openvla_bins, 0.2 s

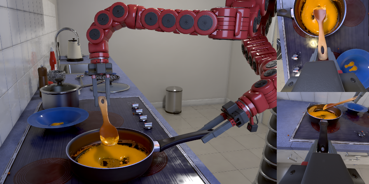R 197 135 787, -83 55 0, -18 -26 95, 33. L -125 39 893, 7 100 -4, -97 6 -23, 29. Camera 1315, 0 -96 -26

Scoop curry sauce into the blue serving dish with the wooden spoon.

128 128 128 128 128 128 90 128 149 127 129 123 127 0
